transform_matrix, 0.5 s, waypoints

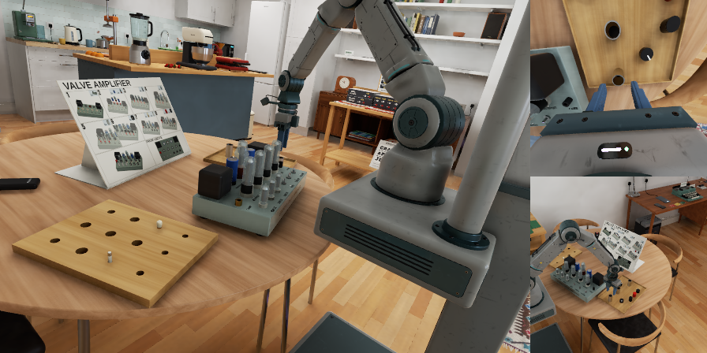R 539 -161 827, -1 0 -100, 33 -94 -1, 44. Base. Camera -99 772 1128, 56 -75 -35, -77 -63 13
matrix: 0.944 0.331 -0.010 0.539 0.331 -0.944 0.005 -0.161 -0.008 -0.008 -1.000 0.827; gripper: 0.044
base: 0.000 0.000 0.000

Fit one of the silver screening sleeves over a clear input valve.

matrix: 0.944 0.330 -0.005 0.538 0.330 -0.944 0.002 -0.160 -0.004 -0.004 -1.000 0.770
